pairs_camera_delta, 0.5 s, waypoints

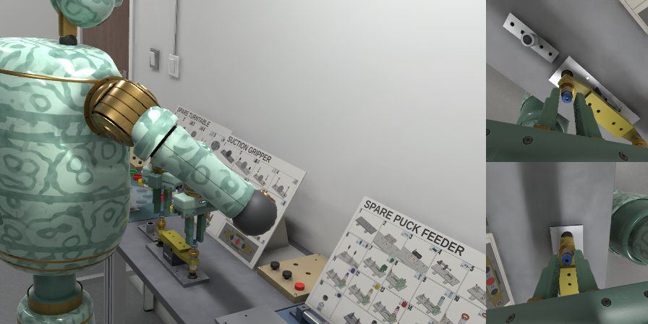R -121 191 1457, -7 95 30, -75 14 -64, 22. L -226 134 1617, -7 95 30, 86 21 -47, 22. Base. Camera 741, 7 -95 -30

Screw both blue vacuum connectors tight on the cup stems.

R: position x=+0 y=+0 z=+0 rotation rx=+4.8 ry=-64.4 rz=-19.9 | L: position x=+0 y=+0 z=+0 rotation rx=+4.8 ry=-64.3 rz=-20.0 | base forward=+0 left=+0 turn_left=+0.0
